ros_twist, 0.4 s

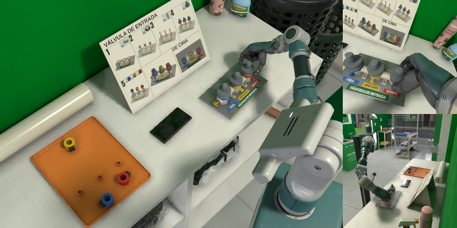R 295 -695 979, 17 37 -91, 92 -39 1, 39, tips 15 10 124, 15 84 126, 6 44 74, -10 40 66, -21 39 60. Base. Camera 147 392 2127, 23 -54 -81, -91 -41 1

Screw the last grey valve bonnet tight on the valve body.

twist: {linear: {x: 0.000, y: 0.000, z: 0.000}, angular: {x: 0.00, y: 0.00, z: 0.00}}
gripper: {position: 0.030}
thumb: {thumb_x: 0.000, thumb_y: 0.017, thumb_z: 0.000}
index: {index_x: 0.000, index_y: -0.014, index_z: 0.000}
middle: {middle_x: 0.000, middle_y: 0.000, middle_z: 0.000}
ring: {ring_x: 0.000, ring_y: 0.000, ring_z: 0.000}
little: {little_x: 0.000, little_y: 0.000, little_z: 0.000}
cmd_vel: {linear: {x: 0.000, y: 0.000}, angular: {z: 0.000}}
